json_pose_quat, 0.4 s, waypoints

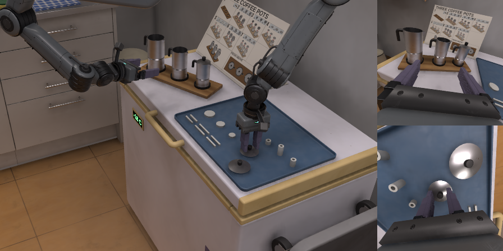R 14 -414 34, 0 0 -100, -60 80 -1, 32. L 264 22 120, 85 -48 -23, -49 -87 0, 94. Base. Camera -1231 -519 951, 80 20 -57, 26 -97 3
{"right": {"position": [0.014, -0.414, 0.034], "rotation": [0.002, -0.316, 0.949, -0.002], "gripper": 0.032}, "left": {"position": [0.264, 0.022, 0.120], "rotation": [0.158, 0.758, -0.197, 0.602], "gripper": 0.094}, "base": [0.000, 0.000, 0.000]}

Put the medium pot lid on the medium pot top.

{"right": {"rotation": [0.000, -0.317, 0.949, 0.001], "gripper": 0.007}, "left": {"position": [0.263, 0.021, 0.120]}}
